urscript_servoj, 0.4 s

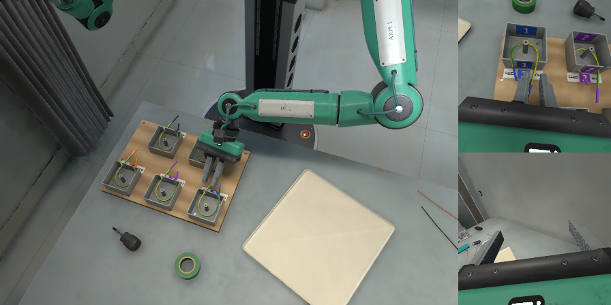R joints 30 25 1 126 -112 67 -9, 585 -183 535, 66 75 -7, 75 -66 -2, 110. L joints 34 32 -81 106 -9 -73 -95, 535 97 45, 74 0 -68, 0 -100 0, 16. Torso joints 781. Camera 873 369 915, -43 -26 -86, -45 89 -5
servoj([0.5211, 0.4282, 0.0222, 2.2043, -1.9465, 1.1713, -0.1647]) # right
rq_move(0) # right
servoj([0.5922, 0.5571, -1.4188, 1.8569, -0.1637, -1.2769, -1.6513]) # left
rq_move(217) # left
set_torso([0.781])

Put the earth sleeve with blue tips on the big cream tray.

servoj([0.5882, 0.5515, -1.4214, 1.8325, -0.1711, -1.2566, -1.6453]) # left
